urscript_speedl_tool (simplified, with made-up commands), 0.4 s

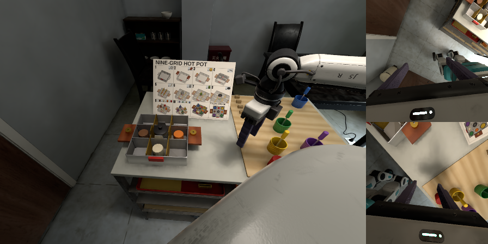R 227 405 331, 0 100 -1, 77 1 64, 70. L -396 73 -73, 0 100 0, 82 0 57, 128. Base. Head -34 45. Camera 570, 0 70 71, 100 0 0

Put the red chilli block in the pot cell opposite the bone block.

right: speedl(in_tool([-0.168, 0.133, 0.001, -0.01, 0.00, 0.02]), a=5)
right: rq_move(116)
left: speedl(in_tool([0.000, 0.000, 0.000, 0.00, 0.00, 0.00]), a=5)
left: rq_move(0)
set_base([0.000, 0.000, 0.000])
set_head([0.00, 0.00])
